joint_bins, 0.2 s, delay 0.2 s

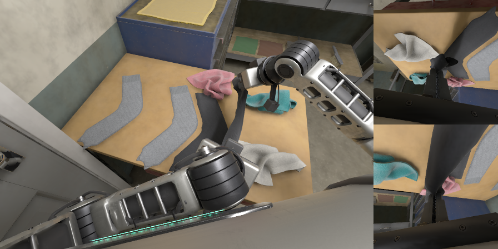R joints 14 48 -18 120 37 -78 28, 468 -277 951, 56 7 -82, -12 99 0, 3. L joints 21 -5 -78 121 -1 -102 38, 241 -146 953, 41 -40 -82, 69 72 0, 3. Torso joints 479. Base. Head -12 57. Camera 108 -14 1338, 53 -11 -84, -20 -98 0

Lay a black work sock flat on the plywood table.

122 126 126 125 120 136 129 3 125 133 126 123 126 138 129 3 128 128 128 128 128 128
